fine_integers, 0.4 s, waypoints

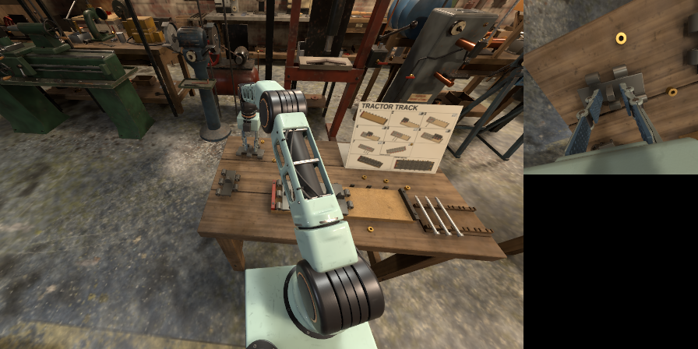R 683 134 40, -1 0 -100, -28 -96 0, 40. Base. Camera -3 129 641, 64 -5 -77, -8 -100 0
68332,13424,3952,-31090,4364,126,3959,0,0,0

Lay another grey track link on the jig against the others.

68320,13410,3995,-31080,4369,101,0,-7,-23,0
